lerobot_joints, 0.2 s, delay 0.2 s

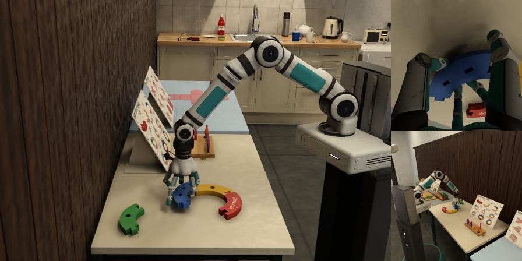R joints 15 50 91 1 39 -159, 627 -149 839, 1 1 -100, -80 59 0, 50, tips 0 -38 146, 90 -29 145, 14 26 144, -15 27 145, -90 -29 145. Torso joints 711. Base. Camera 1224 1312 1661, -38 -86 -34, -92 40 2
{"j1.pos": 15.0, "j2.pos": 49.6, "j3.pos": 90.5, "j4.pos": 0.8, "j5.pos": 39.5, "j6.pos": -159.1, "grip.pos": 32, "thumb_x.pos": 0.0, "thumb_y.pos": -37.9, "thumb_z.pos": 145.7, "index_x.pos": 89.9, "index_y.pos": -29.3, "index_z.pos": 144.6, "middle_x.pos": 14.4, "middle_y.pos": 26.3, "middle_z.pos": 144.4, "ring_x.pos": -15.0, "ring_y.pos": 27.2, "ring_z.pos": 145.2, "little_x.pos": -89.5, "little_y.pos": -29.1, "little_z.pos": 144.7, "t1.pos": 711.0, "forward.pos": 0.0, "left.pos": 0.0, "turn_left.pos": 0.0}

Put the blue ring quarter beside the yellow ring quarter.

{"j1.pos": 14.9, "j2.pos": 49.9, "j3.pos": 90.4, "j4.pos": 0.8, "j5.pos": 39.3, "j6.pos": -159.1, "grip.pos": 22, "thumb_x.pos": 0.0, "thumb_y.pos": -3.0, "thumb_z.pos": 126.7, "index_x.pos": 89.6, "index_y.pos": -29.2, "index_z.pos": 144.8, "middle_x.pos": 28.2, "middle_y.pos": 2.1, "middle_z.pos": 137.2, "ring_x.pos": -28.0, "ring_y.pos": 0.0, "ring_z.pos": 136.6, "little_x.pos": -89.3, "little_y.pos": -29.1, "little_z.pos": 144.8, "t1.pos": 711.0, "forward.pos": 0.0, "left.pos": 0.0, "turn_left.pos": 0.0}
